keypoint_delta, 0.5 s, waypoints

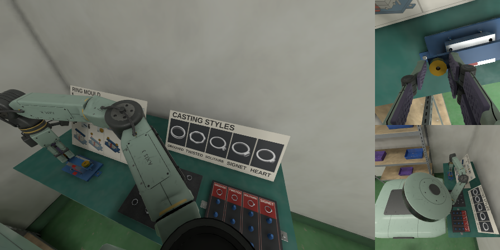R -523 458 329, 0 100 0, 83 0 -56, 34. Base. Head 20 42. Camera 1336, 0 67 74, 100 0 0

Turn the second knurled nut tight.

R500500500497500444503500556 B500500500 E499500
